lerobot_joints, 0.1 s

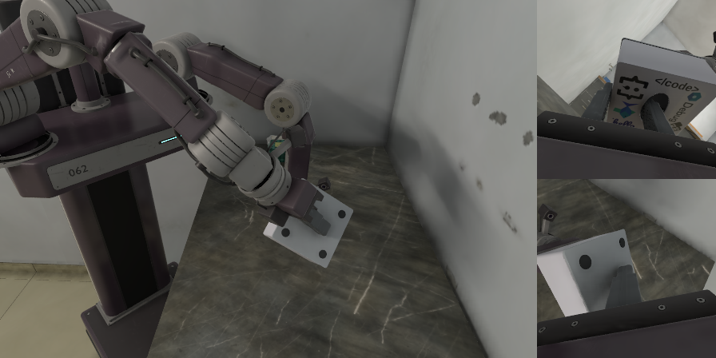R joints -22 56 71 53 38 67, 557 153 197, 20 61 -76, 97 1 26, 0. L joints 26 98 85 118 110 -147, 534 180 147, 77 -54 33, -62 -55 55, 44. Torso joints 669. Camera 847 -240 611, -62 57 -55, 68 74 0
{"right_j1.pos": -22.1, "right_j2.pos": 55.6, "right_j3.pos": 70.7, "right_j4.pos": 53.5, "right_j5.pos": 37.7, "right_j6.pos": 67.4, "right_grip.pos": 0, "left_j1.pos": 26.3, "left_j2.pos": 97.7, "left_j3.pos": 84.6, "left_j4.pos": 117.7, "left_j5.pos": 110.2, "left_j6.pos": -146.5, "left_grip.pos": 40, "t1.pos": 669.3}

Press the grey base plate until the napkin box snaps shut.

{"right_j1.pos": -22.8, "right_j2.pos": 55.9, "right_j3.pos": 72.0, "right_j4.pos": 54.8, "right_j5.pos": 36.8, "right_j6.pos": 66.1, "right_grip.pos": 0, "left_j1.pos": 26.0, "left_j2.pos": 97.4, "left_j3.pos": 84.8, "left_j4.pos": 118.2, "left_j5.pos": 110.2, "left_j6.pos": -146.4, "left_grip.pos": 27, "t1.pos": 669.4}
